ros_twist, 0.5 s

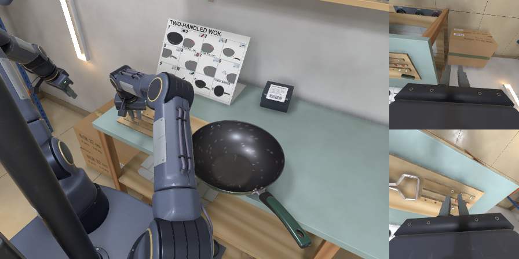R 477 289 51, 24 14 -96, -49 87 0, 16. L 405 558 103, 39 0 -92, 0 100 0, 17. Base. Camera -127 -347 746, 64 38 -67, 52 -86 0

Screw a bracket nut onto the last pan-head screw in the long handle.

right_twist: {linear: {x: 0.008, y: -0.005, z: -0.022}, angular: {x: 0.00, y: 0.00, z: 0.02}}
right_gripper: {position: 0.016}
left_twist: {linear: {x: 0.000, y: 0.000, z: 0.000}, angular: {x: 0.00, y: 0.00, z: 0.00}}
left_gripper: {position: 0.017}
cmd_vel: {linear: {x: 0.000, y: 0.000}, angular: {z: 0.000}}
